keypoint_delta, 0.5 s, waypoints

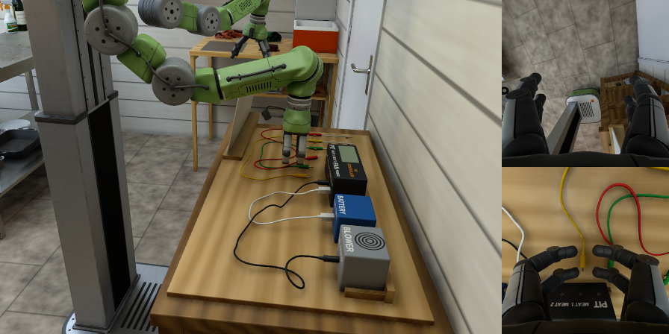R 124 478 1017, -3 100 0, 7 0 100, 19, tips 18 -17 130, 18 17 131, -18 18 131, -18 -17 131. L 13 367 1738, -12 98 15, 91 17 -38, 126, tips 18 74 147, 18 -74 147, -18 -74 147, -18 74 147. Base. Camera 535, 1 44 90, 100 -3 0

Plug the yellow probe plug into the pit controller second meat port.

R504548493498500507500499498t500500500i500500500m500501500r500500500 L500500500 B500500500
